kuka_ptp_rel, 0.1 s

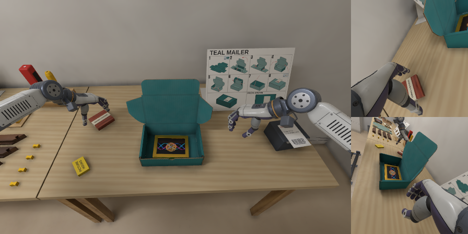R joints 39 58 -42 101 93 -61 -27, 515 -232 145, -9 17 -98, 57 81 9, 35, tips 15 22 125, 21 72 125, 4 72 126, -13 73 122, -28 75 109. L joints 65 55 -77 71 98 -45 -31, 643 351 90, 0 0 -100, -79 61 0, 96, tips 15 12 123, 21 -101 126, 4 -106 125, -13 -107 122, -28 -105 102. Torso joints 691. Base. Head 0 48. Camera 129 0 651, 67 0 -74, 0 -100 0

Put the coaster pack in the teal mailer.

R: PTP_REL {A1 0.00, A2 -0.01, A3 0.01, A4 -0.06, A5 0.03, A6 -0.01, A7 -0.06}
R: GRIP(35.3)
L: PTP_REL {A1 0.21, A2 -3.41, A3 1.61, A4 -6.86, A5 2.14, A6 -2.30, A7 -6.21}
